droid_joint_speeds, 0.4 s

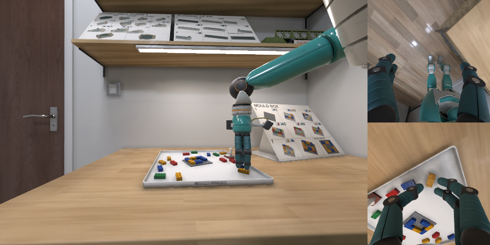R joints 99 131 -90 128 102 -69 -96, 298 -477 38, -1 1 -100, -38 92 1, 24, tips 0 -19 145, 12 25 147, -12 18 147. L joints 138 69 -85 103 -63 95 -26, 470 156 219, 0 0 -100, 0 -100 0, 126, tips 0 75 145, 12 -74 147, -12 -74 147. Torso joints 385. Base. Head -46 0. Camera 158 -65 162, 70 -72 0, -72 -70 0

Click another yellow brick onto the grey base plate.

[-0.01, -0.01, -0.01, 0.00, -0.01, 0.02, 0.01, 0.79, 0.000, 0.000, 0.000, 0.000, 0.000, 0.000, 0.000, 0.000, 0.000, 0.00, 0.00, 0.00, 0.00, 0.00, 0.00, 0.00, 0.00, 0.000, 0.000, 0.000, 0.000, 0.000, 0.000, 0.000, 0.000, 0.000, 0.000, 0.000, 0.000, 0.000, 0.00, 0.00]
